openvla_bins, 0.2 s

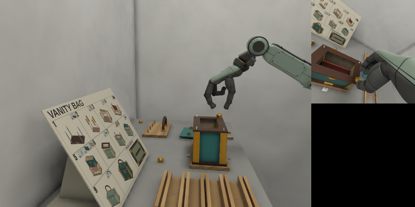R 259 4 965, 0 98 18, -91 -7 40, 32, tips 19 30 149, 30 82 150, 8 82 150, -13 48 79. Base. Camera 373, -1 -98 -18

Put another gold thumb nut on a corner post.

128 117 126 128 128 128 72 128 128 128 128 128 128 128 128 128 128 128 128 128 128 128
